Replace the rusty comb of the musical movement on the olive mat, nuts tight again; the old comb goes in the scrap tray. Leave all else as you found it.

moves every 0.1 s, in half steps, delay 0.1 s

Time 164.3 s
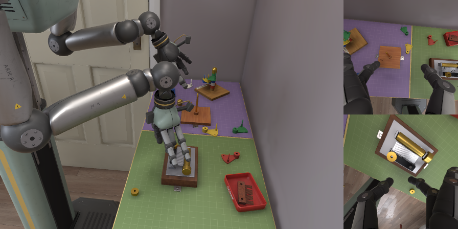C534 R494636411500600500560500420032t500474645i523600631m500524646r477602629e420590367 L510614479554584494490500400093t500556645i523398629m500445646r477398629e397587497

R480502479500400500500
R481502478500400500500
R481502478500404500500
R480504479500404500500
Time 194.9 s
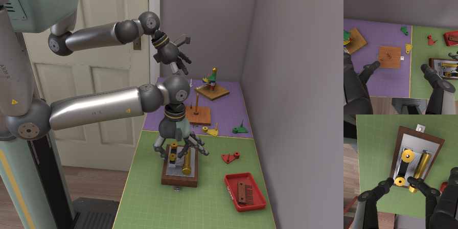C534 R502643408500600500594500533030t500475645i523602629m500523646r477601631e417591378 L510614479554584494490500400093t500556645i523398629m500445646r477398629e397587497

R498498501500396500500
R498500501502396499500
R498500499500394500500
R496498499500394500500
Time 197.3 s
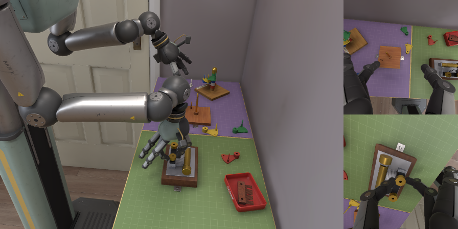C534 R502643407499600500404500471018t500481644i523593637m500516646r477592638e419589388 L510614479554584494490500400093t500556645i523398629m500445646r477398629e397587496

R498498499500604500500t500511496i500493504m500484494r500494503
R498498501500606500500
R498498501500610500500i500494503m500485494r500496502
R498498501500608500500t500510496i500495503r500495503
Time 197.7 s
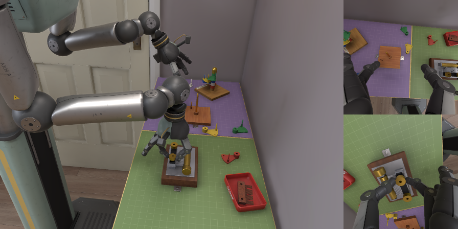C534 R502643407500600500410500543018t500481645i523585642m500516646r477585642e417590384 L510614479554584494490500400093t500556645i523398629m500445646r477398629e397587496

R498498501500606500500i500495502m500486495r500494503
R498498501500608500500i500496502r500496502
R500498500500606500500
R500498500500606500500
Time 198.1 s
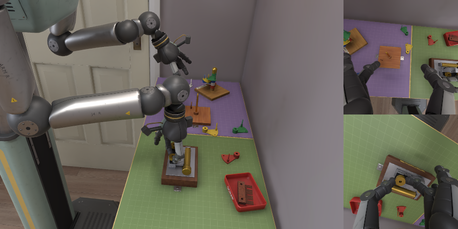C534 R502643408500600500469500595018t500481645i523579644m500517646r477579645e416590380 L510614479554584494490500400093t500556645i523398629m500445646r477398629e397587496

R500498500500608500500
R500498500498606501500
R500498500498606501500
R500498500499606498500e515500479
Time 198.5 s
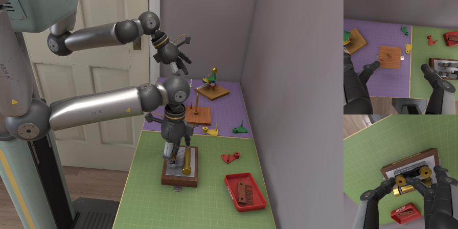C534 R502643408500600500546500589018t500481644i523578645m500516646r477579645e417591377 L510614479554584494490500400093t500556645i523398629m500445646r477398629e397587496

R500498500499608498500
R500496500500606500500
R499498498500606500500
R499498498500608500500
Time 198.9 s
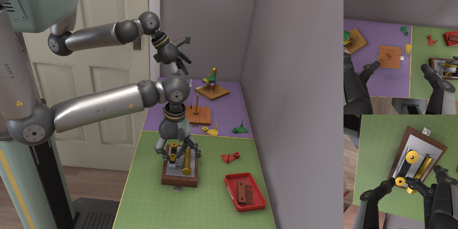C534 R502643408500600500596500529018t500480644i523578645m500516646r477579645e420590373 L510614479554584494491500400093t500556645i523398629m500445646r477398629e397587496

R498496499500608500500
R498498501500608500500
R498498501500606500500
R498496499500606500500
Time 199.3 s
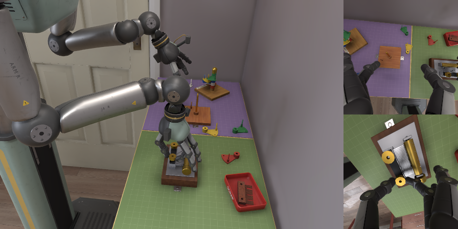C534 R502643407500600500587500451018t500480644i523578645m500516646r477579645e424590371 L510614479554584494491500400093t500556645i523398629m500445646r477398629e397587496

R498496499498604501500
R498498501498606501500
R498498501500608500500
R498498499500606500500e512498497
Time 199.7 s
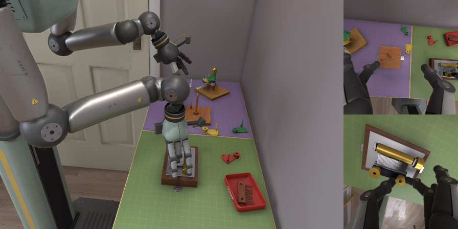C534 R502643407500600500524500403018t500480644i523578645m500517646r477579645e430589369 L510614479554584494491500400093t500556645i523398629m500445646r477398629e397587496

R498498501500606500500e501500498
R498498501499608498500e500500500
R498498501500606500500e500498500
R498498501500608500500e500498500
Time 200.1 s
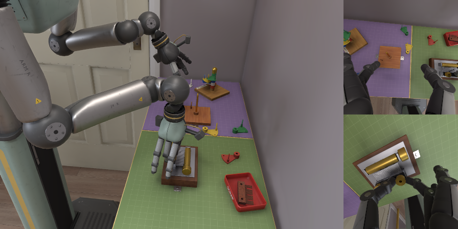C534 R501643408500600500448500414018t500481644i523578645m500517646r477579645e431588368 L510614479554584494490500400093t500556645i523398629m500445646r477398629e397588497

R496496501500608500500e502500499
R498496501500600500500
R498498501500562500500e504498499
hold
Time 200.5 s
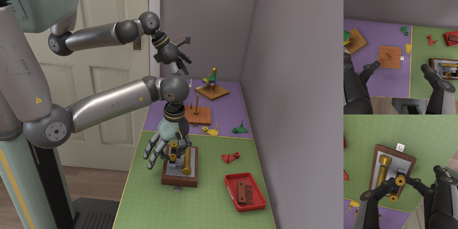C534 R501643408500600500403500476018t500481644i523578645m500517646r477579645e432588368 L510614479554584494490500400093t500556645i523398629m500445646r477398629e397587497

hold
R498496501500500500500
hold
hold
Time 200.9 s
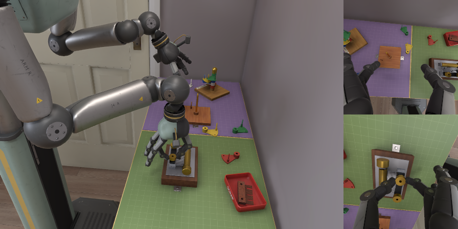C534 R501643408500600500401500486018t500481644i523578645m500517646r477579645e431588368 L510614479554584494490500400093t500556645i523398629m500445646r477398629e397587497

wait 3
R496496501
hold
hold
R498496501500496500500t500505498m500493497r500499500
R498496501500494500500t500500499m500499500r500501500
R498496501499492498500t500499500m500501500r500501500
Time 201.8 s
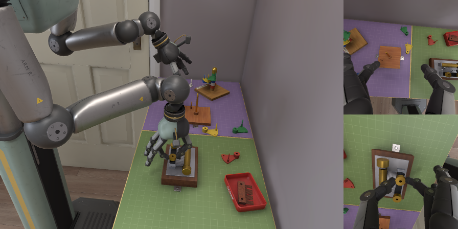C534 R501643408499600500401499485019t500480644i523578645m500517646r477579645e432588368 L510614479554584495490500400093t500556645i523398629m500445646r477398629e397587497

R498496499499486498500
R498496499500458500500t500499500m500501500r500499500
R498498499500426500500t500499500
R498500499500410500500t500497500m500503500
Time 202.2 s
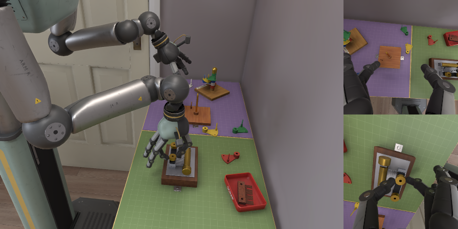C534 R501643408500600500405500469022t500478645i523578645m500519647r477580645e430588368 L510614479554584494490500400093t500556645i523398629m500445646r477398629e397587497

R499500498500408500500
R499500498500408500500t500498500i500510495m500503500r500510495
R499498498502406499500i500514492m500502500r500514492
R499498498502408499500i500517489r500516489
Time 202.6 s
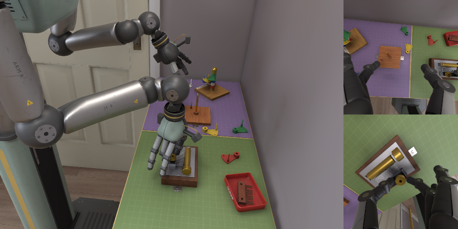C534 R501643407500600500447500415027t500476645i523580644m500521647r477581644e425590370 L510614479554584494490500400093t500556645i523398629m500445646r477398629e397587497

R499498498500408500500i500515489m500501500r500512492
R499498498500408500500i500511492r500511492
R499498498500412500500t500501500i500508494m500498500r500508494
R498500501500424500500t500504500m500495500
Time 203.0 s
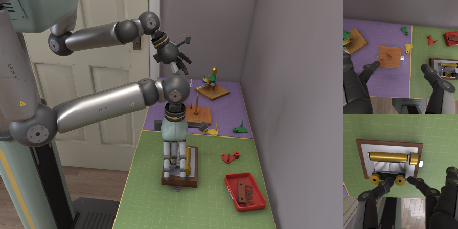C534 R502643407500600500513500401029t500476645i523599632m500523647r477599633e421590372 L510614479554584494490500400093t500556645i523398629m500445646r477398629e397587497

R498500501500442500500
R498498501502470499500t500504500m500496500
R499498498t500501500m500497499
R499498498500500500500t500505498i500498501m500492497r500498502
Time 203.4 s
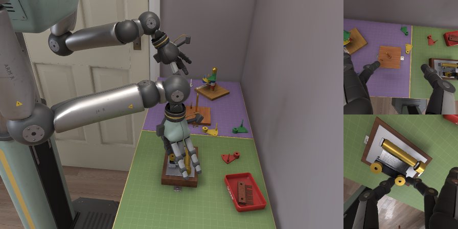C534 R502643407500600500554500416022t500478645i523602630m500518647r477603629e419591374 L510614479554584494490500400093t500556645i523398629m500445646r477398629e397587497

Rt500510496i500495504m500485494r500495505
R498500499499502498500t500512496i500493506m500483493r500493506
R498498499499516498500i500494505r500493506
R498498499500536500500t500513496i500496503m500484494r500494505
